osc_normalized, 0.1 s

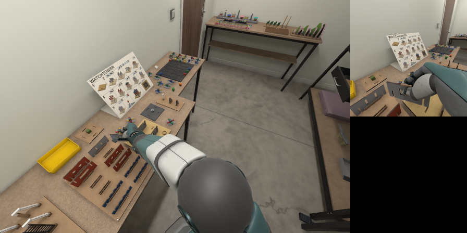R 1 685 141, -52 45 -72, 65 76 0, 0, tips 15 42 124, 24 54 125, 7 54 125. Base. Head 52 50. Camera -13 233 732, 39 51 -77, 79 -61 0

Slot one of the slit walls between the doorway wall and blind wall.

[0.000, 0.000, 0.000, 0.000, 0.000, 0.000, 1.00, 0.000, 0.000, 0.000, 0.000, 0.000, 0.000, 0.000, 0.000, 0.000, -0.165, 0.004, -0.088, 0.000, 0.000]
